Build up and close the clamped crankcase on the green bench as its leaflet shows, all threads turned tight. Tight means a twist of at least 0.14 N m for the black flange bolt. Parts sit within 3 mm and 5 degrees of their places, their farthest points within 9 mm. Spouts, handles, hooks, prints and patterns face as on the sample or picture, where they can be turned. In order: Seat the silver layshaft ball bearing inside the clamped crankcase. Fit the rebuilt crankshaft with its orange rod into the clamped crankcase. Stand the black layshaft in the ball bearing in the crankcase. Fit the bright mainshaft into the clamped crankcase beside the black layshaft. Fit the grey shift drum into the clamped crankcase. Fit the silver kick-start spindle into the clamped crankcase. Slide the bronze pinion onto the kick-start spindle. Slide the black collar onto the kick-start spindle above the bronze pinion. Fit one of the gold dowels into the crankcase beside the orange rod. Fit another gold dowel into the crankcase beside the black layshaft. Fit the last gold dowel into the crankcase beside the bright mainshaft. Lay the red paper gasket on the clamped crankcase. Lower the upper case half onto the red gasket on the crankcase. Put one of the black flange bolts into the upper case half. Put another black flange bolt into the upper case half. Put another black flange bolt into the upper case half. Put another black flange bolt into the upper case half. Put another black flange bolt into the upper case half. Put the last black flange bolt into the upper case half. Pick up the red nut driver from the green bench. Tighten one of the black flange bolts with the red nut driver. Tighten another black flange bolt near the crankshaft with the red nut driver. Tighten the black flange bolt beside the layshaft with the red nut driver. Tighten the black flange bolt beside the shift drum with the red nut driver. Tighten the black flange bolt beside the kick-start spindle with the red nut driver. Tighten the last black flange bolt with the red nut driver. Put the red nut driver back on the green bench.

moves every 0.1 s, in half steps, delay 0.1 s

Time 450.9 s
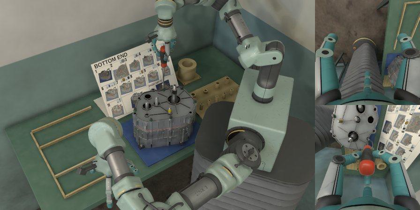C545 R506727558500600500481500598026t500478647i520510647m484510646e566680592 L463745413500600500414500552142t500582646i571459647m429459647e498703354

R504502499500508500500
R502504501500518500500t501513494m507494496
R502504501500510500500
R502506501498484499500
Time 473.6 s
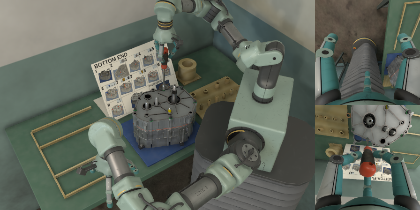C545 R506730558500600500402500481033t500476646i522512647m479512647e559697596 L463745413500600500414500552142t500582646i571459647m429459647e498703354

Rt500499500m498501500
R504498501500492500500t500499500
R504498501500450500500
R504498501500402500500
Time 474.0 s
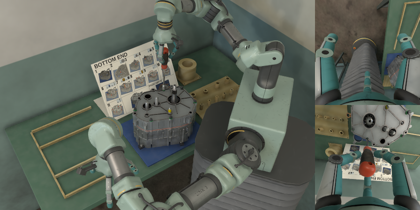C545 R505730558500600500403500475037t500474646i523513647m477513647e559697596 L463745413500600500414500552142t500582646i571459647m429459647e498703354

R504498499500364500500t500499501
R503498499500344500500
R503498499500336500500t500499500
R502498501500334500500
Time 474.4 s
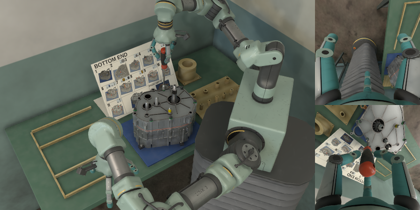C545 R505730558500600500438500421038t500473647i523513647m477513647e560694596 L463745413500600500414500552142t500582646i571459647m429459647e498703354

R502498501500334500500
R502498501500334500500
R504498501500332500500
R504498501500332500500
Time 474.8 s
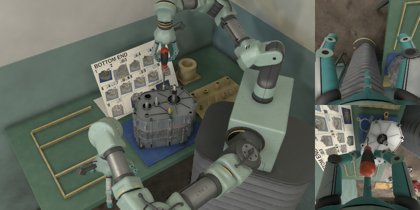C545 R505730558500600500522500403038t500473646i523513647m477513647e562690596 L463745413500600500414500552142t500582646i571459647m429459647e498703354

R504498499500332500500
R503498499500334500500
R503498499500334500500
R502498501500332500500
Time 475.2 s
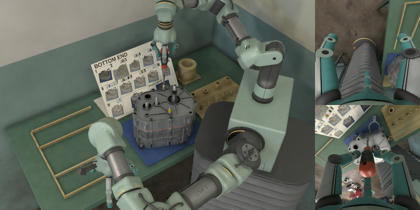C545 R505730558500600500594500467038t500473646i523513647m477513647e564686595 L463745413500600500414500552142t500582646i571459647m429459647e498703354

R502498501500332500500
R504498501500332500500
R504498499500334500500
R504496499500332500500
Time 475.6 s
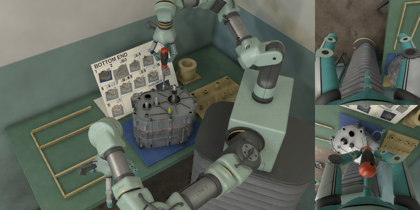C545 R505730558501600500590500543038t500473646i523513647m477513647e565684594 L463745413500600500414500552142t500582646i571459647m429459647e498703354

R502498501500332500500
R502498501500332500500
R502498501500334500500
R504498501500334500500
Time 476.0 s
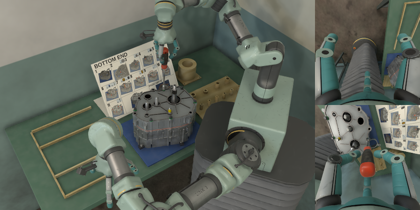C545 R505730558500600500522500598038t500473646i523513647m477513647e566681593 L463745413500600500414500552142t500582646i571459647m429459647e498703354

R504498501500332500500
R504498501500332500500
R503498499500332500500
R503498499500340500500t500504500i496498500m504498500
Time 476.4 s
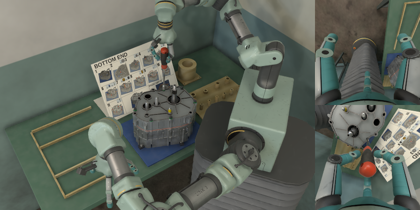C545 R506730558500600500438500578038t500473646i523513647m477513647e567680593 L463745413500600500414500552142t500582646i571459647m429459647e498703354

R502498501500382500500m505497500
Rt500505500i495498500
Rt500505500i496498500m504498500
R503498499500490500500t500501500i497498499m503498499
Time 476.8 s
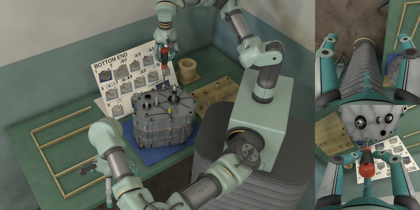C545 R505730558500600500404500529030t500477647i520512647m480511647e567678592 L463745413500600500414500552142t500582646i571459647m429459647e498703354

Rt500505498i492495496m509495496
Rt500509496i487492493m514492493
R504498501t500511495i486492493m515492492
hold
Rm514493493
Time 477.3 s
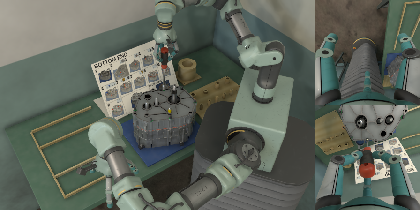C545 R505730558500600500403500526027t500478646i518510646m481511646e567678592 L463745413500600500414500552142t500582646i571459647m429459647e498703354

Rt500509496
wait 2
R503496499500546500500
R503496499500592500500
R503498499500632500500
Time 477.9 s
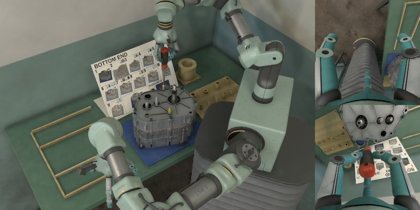C545 R506730558500600500405500530027t500478646i519510646m481511646e567678592 L463745413500600500414500552142t500582646i571459647m429459647e498703354

R502498501499648502500
R504496501499654502500
R504496501499654502500
R504496501500656500500
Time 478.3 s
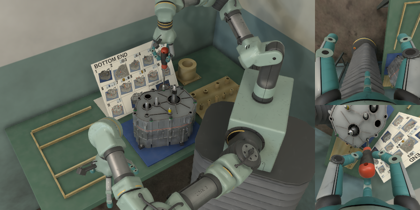C545 R505730558500600500449500586027t500478646i519510646m482511646e566680593 L463745413500600500414500552142t500582646i571459647m429459647e498703354

R502496501500656500500
R503496499500656500500
R503498499499656502500
R504498499499656502500
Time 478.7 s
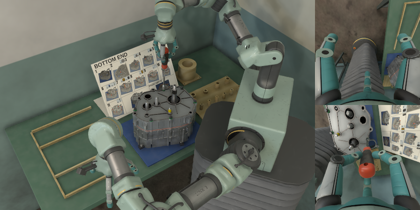C545 R505730558500600500539500592027t500478646i519510646m482511646e565682594 L463745413500600500414500552142t500582646i571459647m429459647e498703354

R504498501499656502500
R503496499500654500500
R502496501500656500500
R503496499500656500500
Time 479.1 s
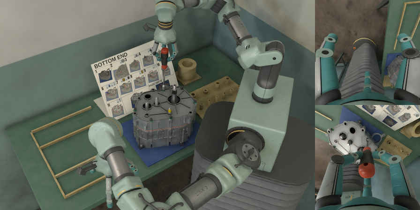C545 R506730558500600500590500543027t500478646i519510646m482511646e565684594 L463745413500600500414500552142t500582646i571459647m429459647e498703354

R503498499500656500500
R503496499500654500500
R504496499500654500500
R502496501499656502500
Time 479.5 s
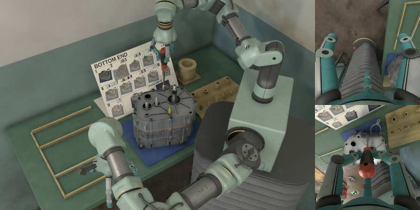C545 R505730558500600500592500462027t500478646i519510646m482511646e564687595 L463745413500600500414500552142t500582646i571459647m429459647e498703354

R502496501499656502500
R502498501500656500500
R504498499500656500500
R504498499500656500500
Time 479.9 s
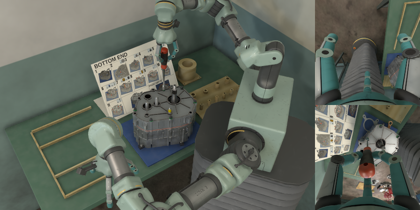C545 R505730558500600500534500406027t500478646i519510646m482511646e563690595 L463745413500600500414500552142t500582646i571459647m429459647e498703354

R503496499500656500500
R502496501500656500500
R502496501499656502500
R502498501499654502500
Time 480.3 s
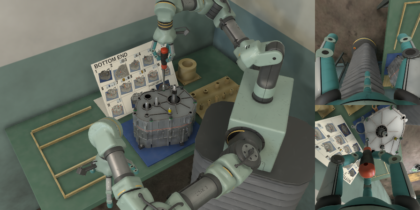C545 R505730558500600500453500412027t500478646i519510646m482511646e561693596 L463745413500600500414500552142t500582646i571459647m429459647e498703354

R504498499499648502500t500507497i489495495m510494495
R504498499500608500500t500502499i496498499m503498499
R503496499500564500500t500499500i501500500m499500500
Rt500498500i502501500m498501500
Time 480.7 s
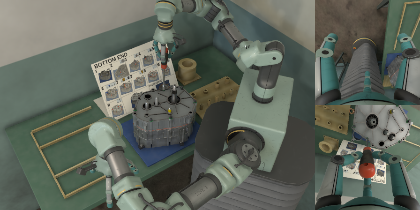C545 R506730558500600500403500475029t500477646i519510647m481511647e559697596 L463745413500600500414500552142t500582646i571459647m429459647e498703354

Rt500497500i503502500m498502500
hold
R504498501i502502500m498502500
Rm498501500
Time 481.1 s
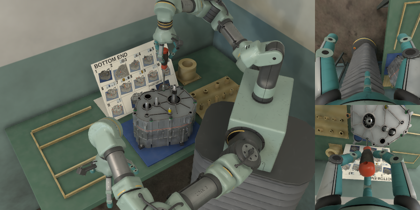C545 R505730558500600500402500482034t500474646i522512647m479512647e559697596 L463745413500600500414500552142t500582646i571459647m429459647e498703354

R504498501500492500500i501501500
R504498501500450500500
R503498499500402500500
R503498499500362500500
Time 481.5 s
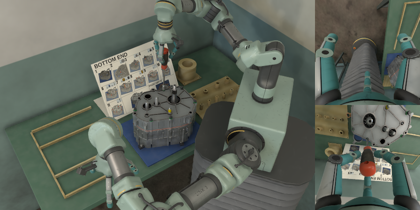C545 R505730558500600500403500476037t500474646i523513647m477513647e559697596 L463745413500600500414500552142t500582646i571459647m429459647e498703354

R503498499500344500500
R504498501500336500500
R504498501500334500500
R504498501500334500500
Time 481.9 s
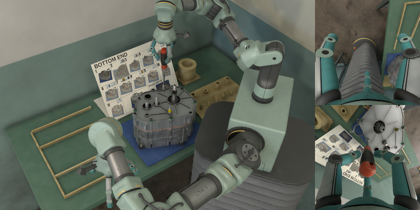C545 R505730558500600500447500415037t500474646i523513647m477513647e561693596 L463745413500600500414500552142t500582646i571459647m429459647e498703354

R502498501500334500500
R502498501500334500500
R502498501500332500500
R503498499500332500500
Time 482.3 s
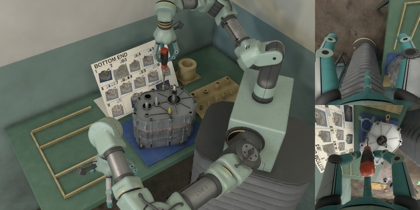C545 R505730558500600500532500405037t500474646i523513647m477513647e563689595 L463745413500600500414500552142t500582646i571459647m429459647e498703354

R504498499500332500500
R503498499500332500500
R504498499500332500500
R502498501500334500500
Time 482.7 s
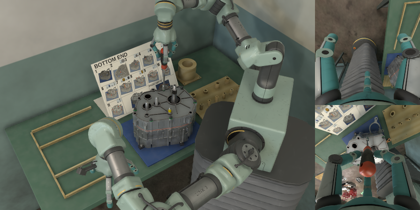C545 R505730558501600500597499478037t500474646i523513647m477513647e564685594 L463745413500600500414500552142t500582646i571459647m429459647e498703354

R502498501499334502500
R504498501500334500500
R504498501500332500500
R504498499500332500500
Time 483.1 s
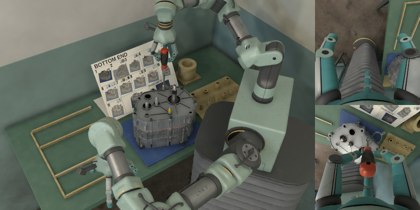C545 R505730558500600500585500553037t500474646i523513647m477513647e565683594 L463745413500600500414500552142t500582646i571459647m429459647e498703354

R503498499500332500500
R502498501500332500500
R502498501500332500500
R502498501500332500500
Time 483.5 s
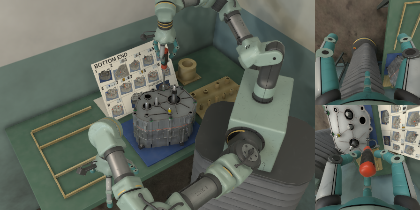C545 R505730558500600500512500599037t500474646i523513647m477513647e566681593 L463745413500600500414500552142t500582646i571459647m429459647e498703354

R504498501500334500500
R504498501500334500500
R504498501500342500500t500504500i496498500m504498500
R502498501500382500500i495497500m505497500
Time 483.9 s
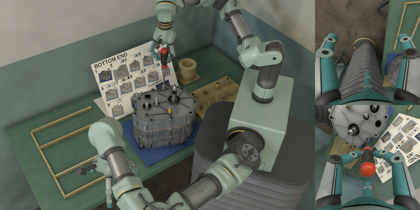C545 R505731558500600500422500563037t500474646i523513647m477513647e567679592 L463745413500600500414500552142t500582646i571459647m429459647e498703354

R503498499500430500500t500504500
Rt500504501i496498500m504498500
Rt500503498i495497497m506497497
Rt500507497i489494495m511494495
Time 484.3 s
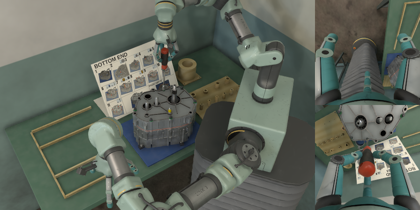C545 R505730558500600500404500527030t500478647i520512647m480511648e567678592 L463745413500600500414500552142t500582646i571459647m429459647e498703354

Rt500510495i486492492m515492492
hold
Ri487493494
Rm513493493
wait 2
R502496501500546500500
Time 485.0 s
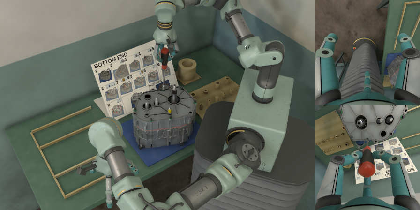C545 R505731558500600500404500527028t500478646i519510646m481511646e567679592 L463745413500600500414500552142t500582646i571459647m429459647e498703354

R504496501500592500500
R504496501500632500500
R504498501500648500500
R502498501499652502500
